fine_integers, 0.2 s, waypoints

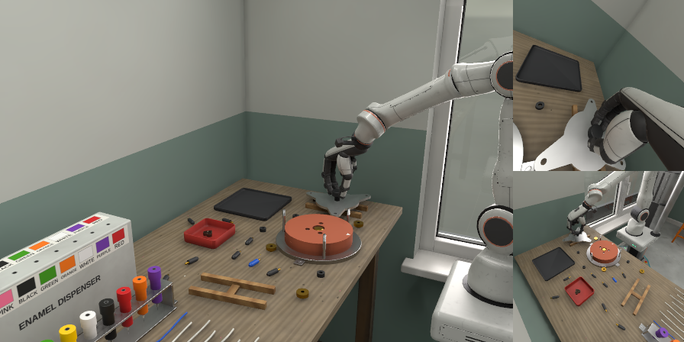R 568 -186 66, -1 0 -100, 84 -54 -1, 24, tips 22 44 176, 34 90 178, 7 88 177, -14 61 79, -31 60 72. Base. Camera 41 1217 648, 48 -81 -33, -86 -51 -1
56841,-18623,6608,-27525,-15003,47,2368,2169,4412,17606,3365,8978,17799,729,8843,17739,-1435,6058,7947,-3137,5954,7215,0,0,0

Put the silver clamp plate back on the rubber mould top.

56592,-17030,9763,-27520,-15006,59,874,2629,8718,15781,2973,6558,16892,818,6833,16834,-1445,6159,7890,-3080,5949,7204,18,-4,-1
